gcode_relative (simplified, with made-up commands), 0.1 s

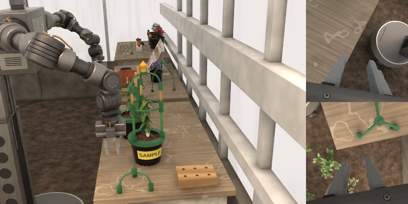R 458 -500 202, 0 0 -100, 100 -2 0, 30. L 369 421 221, 12 -48 -87, -97 -24 0, 40. Base. Camera 525 -1654 805, 8 94 -34, 99 -10 -4

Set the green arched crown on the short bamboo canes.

T1 G91 G1 X9.3 Y9.1 Z-7.5 A2.6 B0.3 C0.0 S35.8
